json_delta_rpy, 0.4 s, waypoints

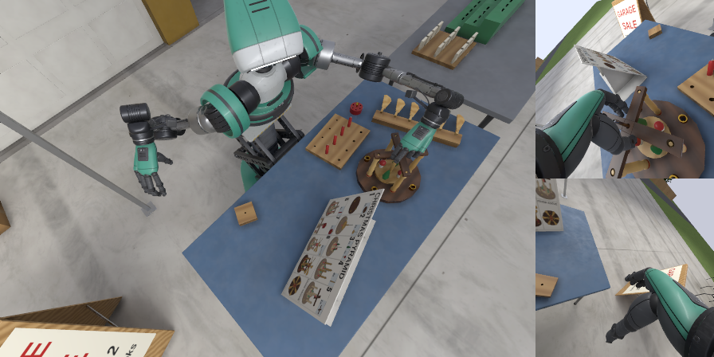R 111 -508 1075, 0 0 -100, 67 -74 0, 96, tips 15 -12 123, 21 106 124, 4 106 125, -13 107 122, -28 104 102. L 606 142 944, -3 -1 -100, 0 100 -1, 42, tips 15 -16 124, 24 -73 125, 6 -73 125, -10 -43 56, -22 -42 51. Base. Camera 686 -471 1744, -41 24 -88, 70 70 -13

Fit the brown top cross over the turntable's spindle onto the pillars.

{"right": {"position": {"x": -0.1, "y": 0.1, "z": 0.0}, "thumb": {"thumb_x": 0.0, "thumb_y": 0.1, "thumb_z": 0.0}, "index": {"index_x": 0.0, "index_y": -0.1, "index_z": 0.0}, "ring": {"ring_x": 0.0, "ring_y": -0.1, "ring_z": 0.0}}, "left": {"position": {"x": 0.4, "y": 0.1, "z": -4.5}, "grip": 0.28, "thumb": {"thumb_x": 1.5, "thumb_y": -18.1, "thumb_z": -3.1}, "index": {"index_x": 0.3, "index_y": 8.1, "index_z": -1.6}, "middle": {"middle_x": -1.0, "middle_y": 8.3, "middle_z": -2.9}, "ring": {"ring_x": -0.2, "ring_y": -0.3, "ring_z": -0.1}, "little": {"little_x": 0.4, "little_y": 0.0, "little_z": -0.1}}, "base": {"forward": 0.0, "left": 0.1, "turn_left": 0.0}}
